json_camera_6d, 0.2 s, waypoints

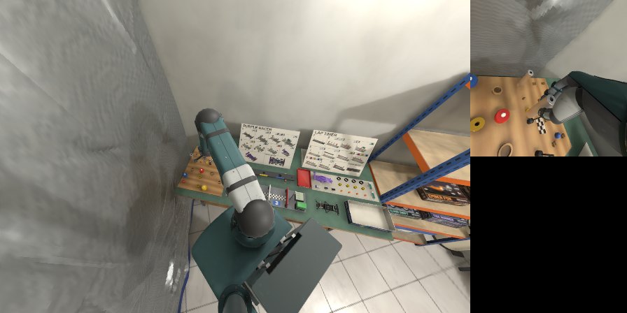R -223 1 1120, -1 55 83, -46 -74 49, 11, tips 15 33 124, 24 61 126, 6 56 124. Base. Camera 1053, 0 -59 -81
{"arm": {"position": [-0.223, 0.001, 1.120], "rotation": [-0.890, 0.376, -0.258, -0.455, -0.742, 0.492], "gripper": 0.011, "thumb": [0.015, 0.033, 0.124], "index": [0.024, 0.061, 0.126], "middle": [0.006, 0.056, 0.124]}, "base": [0.000, 0.000, 0.000]}

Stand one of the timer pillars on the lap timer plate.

{"arm": {"position": [-0.176, 0.023, 1.081], "rotation": [-0.872, 0.404, -0.277, -0.490, -0.724, 0.486], "gripper": 0.000, "thumb": [0.017, 0.046, 0.120], "index": [0.022, 0.049, 0.123], "middle": [0.006, 0.054, 0.123]}, "base": [0.000, 0.000, 0.001]}
